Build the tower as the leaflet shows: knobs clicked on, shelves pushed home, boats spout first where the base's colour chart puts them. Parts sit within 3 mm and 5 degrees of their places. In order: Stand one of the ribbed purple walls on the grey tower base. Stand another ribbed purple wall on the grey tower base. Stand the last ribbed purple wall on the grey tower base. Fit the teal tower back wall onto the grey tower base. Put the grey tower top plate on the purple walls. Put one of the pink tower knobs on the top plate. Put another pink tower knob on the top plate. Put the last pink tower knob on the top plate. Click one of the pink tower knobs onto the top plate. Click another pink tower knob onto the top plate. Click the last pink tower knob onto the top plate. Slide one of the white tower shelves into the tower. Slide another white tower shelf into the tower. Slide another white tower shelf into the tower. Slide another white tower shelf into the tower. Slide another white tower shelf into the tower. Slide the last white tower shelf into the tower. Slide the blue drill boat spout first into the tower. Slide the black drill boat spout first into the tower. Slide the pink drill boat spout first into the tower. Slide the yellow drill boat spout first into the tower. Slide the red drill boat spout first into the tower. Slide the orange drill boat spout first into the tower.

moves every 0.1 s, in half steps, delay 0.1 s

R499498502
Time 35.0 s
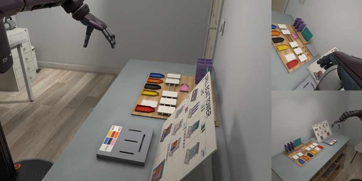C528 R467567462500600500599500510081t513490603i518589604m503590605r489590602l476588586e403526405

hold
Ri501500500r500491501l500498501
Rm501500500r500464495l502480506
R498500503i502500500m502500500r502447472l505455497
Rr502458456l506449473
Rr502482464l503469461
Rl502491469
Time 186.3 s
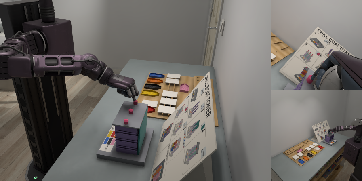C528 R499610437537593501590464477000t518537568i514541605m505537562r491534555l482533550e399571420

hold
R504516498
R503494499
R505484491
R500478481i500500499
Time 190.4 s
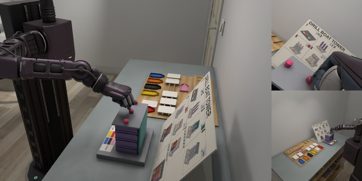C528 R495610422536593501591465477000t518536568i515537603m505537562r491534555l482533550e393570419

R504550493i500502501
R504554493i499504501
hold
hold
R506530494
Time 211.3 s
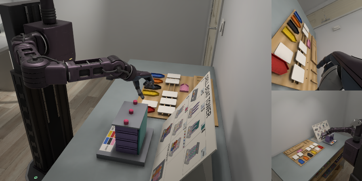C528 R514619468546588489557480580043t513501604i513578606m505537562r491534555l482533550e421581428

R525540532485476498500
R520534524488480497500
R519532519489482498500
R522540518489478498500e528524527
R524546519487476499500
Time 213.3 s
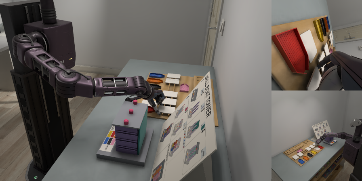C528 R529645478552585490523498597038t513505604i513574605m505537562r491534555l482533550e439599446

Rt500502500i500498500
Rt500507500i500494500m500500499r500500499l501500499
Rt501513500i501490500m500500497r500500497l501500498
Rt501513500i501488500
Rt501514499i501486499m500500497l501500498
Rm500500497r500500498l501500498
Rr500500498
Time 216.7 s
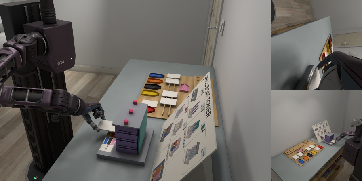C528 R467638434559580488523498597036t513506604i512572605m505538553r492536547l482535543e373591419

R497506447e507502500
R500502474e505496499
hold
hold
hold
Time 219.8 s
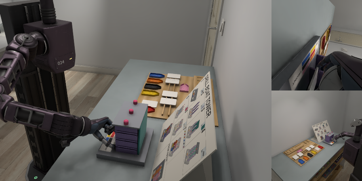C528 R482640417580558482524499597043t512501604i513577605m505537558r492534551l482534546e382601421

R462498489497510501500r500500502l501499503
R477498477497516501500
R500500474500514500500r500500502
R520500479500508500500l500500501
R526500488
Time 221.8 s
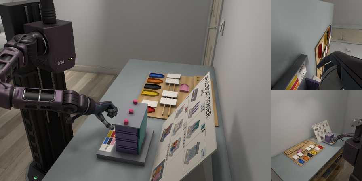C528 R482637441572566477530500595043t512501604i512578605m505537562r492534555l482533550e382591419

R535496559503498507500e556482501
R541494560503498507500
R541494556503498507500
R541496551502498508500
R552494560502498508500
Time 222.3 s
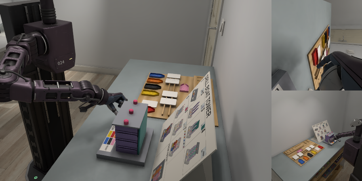C528 R491637456568570480528500596043t512501604i512578605m505537562r492534555l482533550e396588419

R566492573504498509500
R572492581503498511500
R569492582503496511500e596490542
R557494568504498509500e575494539
R545498553503498507500e556498534
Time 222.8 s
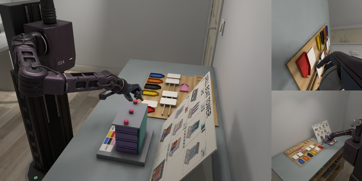C528 R507635474562577483526500597043t512501604i512578605m505537562r492534555l482533550e419587427

R543502549503498507500e553504537
R549504554503498507500e562504545
R564508565504496509500e573508561
R572510567503496511500e576516575
R562512556504498509500
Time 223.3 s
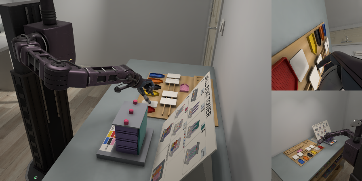C528 R520637488556582487524499597043t512501604i512578605m505537562r492534555l482533550e435588439

R543514538501500505500
R522506518501500503500
R507500507
hold
hold
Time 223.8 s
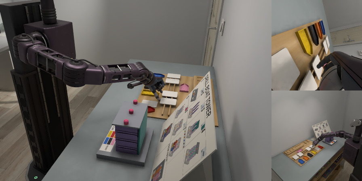C528 R530639497551585489523498597043t512501604i512578605m505537562r492534555l482533550e445591451

R505514499
R513530498
R514534499
R512526500
R505514499
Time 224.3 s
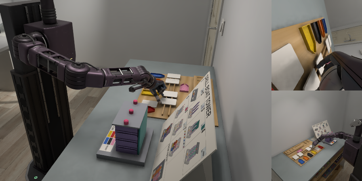C528 R532644496551585489523498597043t512501604i512578605m505537562r492534555l482533550e446595454

hold
hold
Rt500506500i500493500
Rt500502500i500497500
Rt500506500i500493500m500500499r500500499l500500499
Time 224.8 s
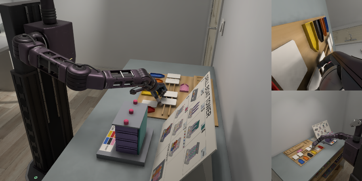C528 R533646496552585489523498597039t512504604i513574605m505537562r492534555l482533550e446596455

Rt500504500i500494500m500500501r499500500l501500500
Rt500499500i500498500
Rt500504500i500495500m500500499
Rt501510500i501490500m500500497r500500498l500500498
Rt501513500i501488500
Rm500500497r500500498
Rt501514499i501487499m500500497r500500498l501500498
Rr500500498
Rm500500497r500500498l501500498
hold
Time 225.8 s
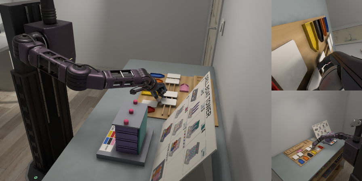C528 R533645496552585489523498597035t513506604i513571605m505537557r491534552l483533547e446596454

Rt500513500m500500498r500500498l500500498
Rm500500498r500500498
R499496502
R497478501m500501498r500501498l500501499
R492460498499498497500
R470452484
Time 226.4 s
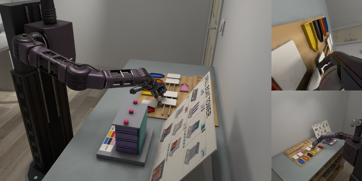C528 R533644496552585489523498597036t513505605i513571605m505537554r492534549l482533544e446595454

R450456470499500497500e458462439
R443466463e455464440
R449476464
R453484466501500498500
R447488463499500497500
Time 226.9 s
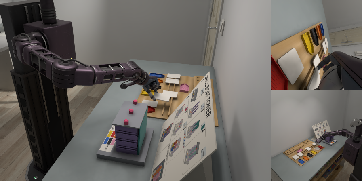C528 R522634488554584489523498597036t513505605i513571605m505538553r492534548l482534544e437588441

R431488456498500496500
R415488448e414486441
R407488445499500497500e410484445
R404492446499500497500
R404494446499500497500
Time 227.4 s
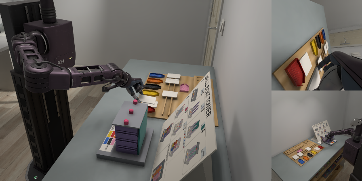C528 R504631476556582488523498597036t513505605i513571605m505538553r492534548l482534544e418584427

R405494444
R411496443498500499500
R420498442498500499500e402500485
R438500448498500499500e416498491
R453500455
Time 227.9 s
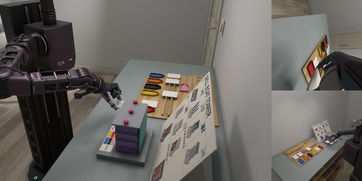C528 R480630460559580487523498597036t513505605i513571605m505538553r492534548l482534544e391585419

R462500451500500500500
R464500440499500497500
R465502423
R467504407
R477506399498500499500
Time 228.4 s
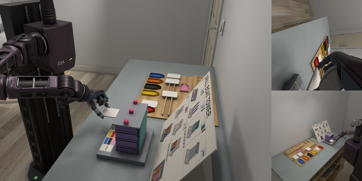C528 R470630445560579487523498597036t513505605i513571605m505538553r492534548l482534544e375586418

R488506401e492504502
R496506422499500497500e500498500
R500504446e505498499
R500500474e503500499
R500498493e500500500
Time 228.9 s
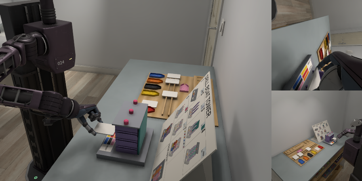C528 R466631422562578487523498597036t513505605i513571605m505538553r492534548l482534544e373587419

Re497500501
hold
hold
R509498501497502501500
R517498499497504501500
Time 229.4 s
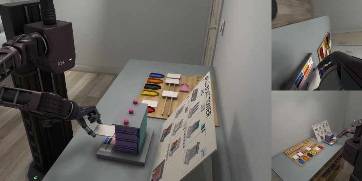C528 R466631421561578487523498597036t513505605i513571605m505538553r492534548l482534544e373587419

R522500499
R522500499
R521500496
R523498497
R524498496499500495500
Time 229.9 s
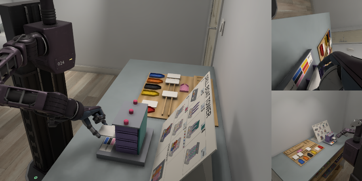C528 R471631420561578485525499597036t513505605i513571605m505538553r492534548l482534544e378588418

R524500496497500489500
R521502496495502485500
R517502499495502485500
R514498499496500484500
R514500499496498484500
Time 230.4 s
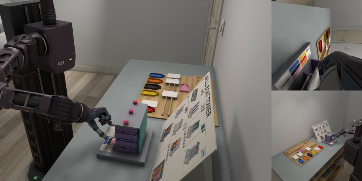C528 R477632418568572483525499597036t513505605i513571605m505538553r492534548l482534544e381590418

R515500498496500484500
R515502498496500484500
R514500499496500484500
R512500500497500486500t500510500i500491500r500501499l500501499
R507500500t500504500i500497500l500501500
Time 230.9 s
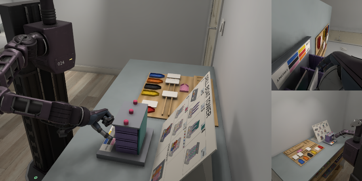C528 R482632418577560481524498597036t513505605i513571605m505538553r492534548l482534544e381594419

R502500501498500496500t500499500i500501500r500499500l500500501
Rt500497500i500503500r500499501l500499501
Rt500497500
hold
R498498503t500500499i500503500m500499503r500500502l500500501
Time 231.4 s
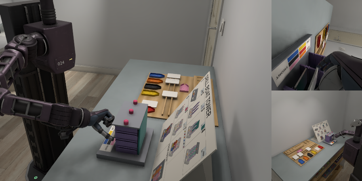C528 R483632417580557481524499597041t513502605i512574606m505538553r492534548l482534544e381595419

R481498505t500501500m500500505r500500503
R461498502497502501500t500501500m500500505r500499503l501499504
R461498488497508501500t500499500m500500505r500498503
R478500475499514502500t500499500m500499504r500499502
R502500473500514500500m500499503r500500502l500500502
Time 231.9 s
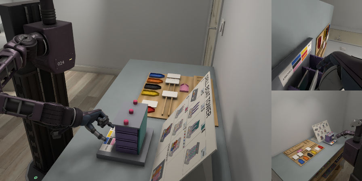C528 R476631415579557477528500596042t513502604i512577606m505537560r492533553l482533548e375594419

R520500479500508500500m500500502
R525500490e524498498
R522498495r500501501l500500501
R513498498
Rr500501501
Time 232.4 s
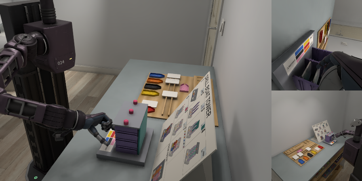C528 R480632411577557473533500594042t513502604i512577606m505537562r492533554l482533550e378594419

hold
hold
hold
R482498515
R467498531501500503500t500499500i500501500
R474498559501498505500
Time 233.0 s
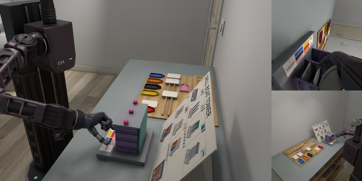C528 R478632412577557473533500594042t513502604i512577606m505537562r492534555l482533550e377593419

R494498583504498509500
R513498597504496512500
R524500599504496512500e529480494
R525500578504496509500e534480495
R524500561502498508500
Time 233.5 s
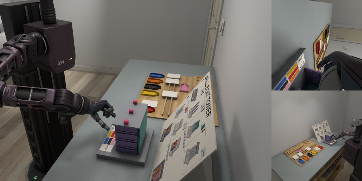C528 R479632434573565476531500595044t513501604i512578606m505537562r492534555l482533550e376590419

R526500558502498508500
R535502566502498508500
R546502578504498509500
R555502590505496510500e585482507
R561500596505496510500e597478514
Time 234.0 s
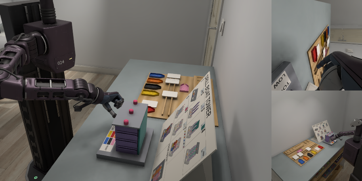C528 R488633451568571479529500596044t513501604i512578606m505537562r492534555l482533550e389586418

R564500595504498509500e603478523
R565500593503498511500
R564498591504498509500
R564496591504498509500
R561498591504496509500
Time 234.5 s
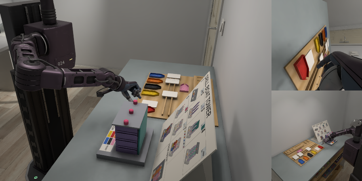C528 R504633475561577483526500596044t513501604i512578606m505537562r492534555l482533550e416582425

R562498594502496508500
R562498594503498507500e586498566
R561502589503498507500e578498568
R558504582503498507500
R548508567
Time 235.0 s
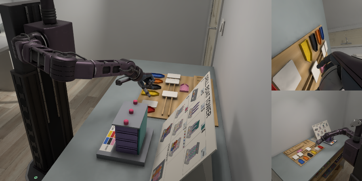C528 R520634498555582487524499597044t513501604i512578606m505537562r492534555l482533550e438582442

R539506552501500503500
R536512545501500503500
R539516547501498503500
R538518545502498501500
R532516536502500501500
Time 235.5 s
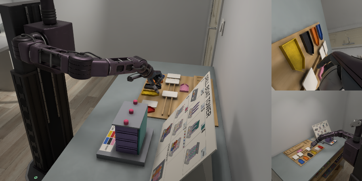C528 R531637512553584489523499597044t513501604i512578606m505537562r492534555l482533550e449587457

R518510520502500501500
hold
R500500500
hold
hold
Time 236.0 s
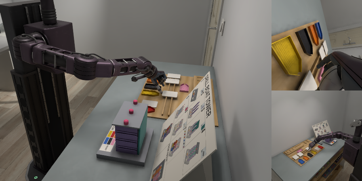C528 R535639515552585490523498597044t513501604i512578606m505537562r492534555l482533550e453590464

R504514500e500520507
R511528497498498499500e501540517
R514532497
R513526498
R507514500
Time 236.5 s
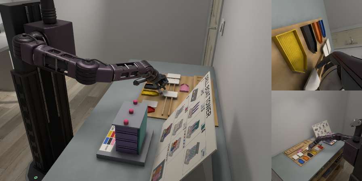C528 R537644515552585490522499598044t513501604i512578606m505537562r492534555l482533550e453596466

hold
hold
Rt500506500i500495500
Rt500512500i500489500
Ri500489500
Rt500502500i500498500
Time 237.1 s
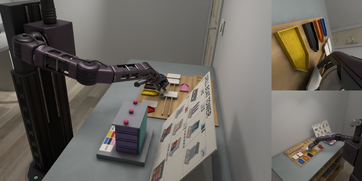C528 R538645515552585490522499598037t512505605i512573606m505537562r492534555l482533550e453597468

Rt501506500i501494500m500500498r500500498l500501498
Rt501511500i501489500m500500497l501500498
Rr500500498l501500498
Rt500513499i501488499m500500497r500500498l501500498
R499500502r500500498
Rm500500497r500500498l500500498
Rr500500498l500500498
hold
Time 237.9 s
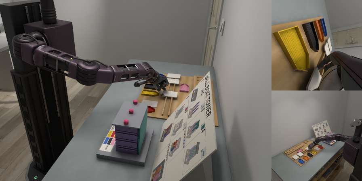C528 R538645515552585489522499598035t512507605i513572605m505537556r492534551l482533546e453597468

Rm500500498r500500498l500500498
R497496501
R496478500
R490458494m500501498r500501498l500501499
R471448478
R449450457499500497500
